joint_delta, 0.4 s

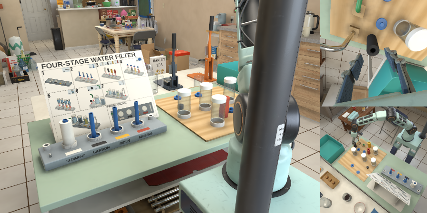R joints 30 39 -26 76 19 54 -4, 472 -478 130, 15 -20 -97, 81 58 0, 62. Torso joints 346. Base. Camera -299 415 483, 81 -43 -39, -47 -88 -2

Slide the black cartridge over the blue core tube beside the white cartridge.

R497504503523503465497500 B500500500
